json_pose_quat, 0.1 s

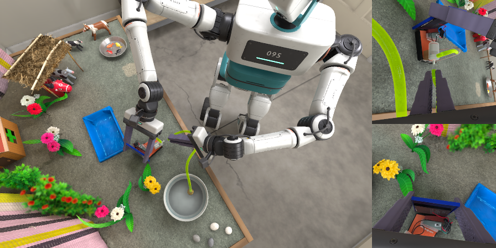R 584 -392 80, 62 -14 -77, -24 -97 -1, 79. L 484 -279 58, -7 -83 -55, -30 -51 81, 8. Camera 693 -171 782, -36 -10 -93, -27 96 1
{"right": {"position": [0.584, -0.392, 0.080], "rotation": [0.034, 0.934, -0.115, 0.337], "gripper": 0.079}, "left": {"position": [0.484, -0.279, 0.058], "rotation": [0.471, 0.869, -0.149, 0.039], "gripper": 0.008}}

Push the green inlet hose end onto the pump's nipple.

{"right": {"position": [0.584, -0.382, 0.083], "rotation": [0.026, 0.936, -0.086, 0.342], "gripper": 0.060}, "left": {"position": [0.478, -0.276, 0.057], "rotation": [0.467, 0.872, -0.143, 0.018], "gripper": 0.000}}
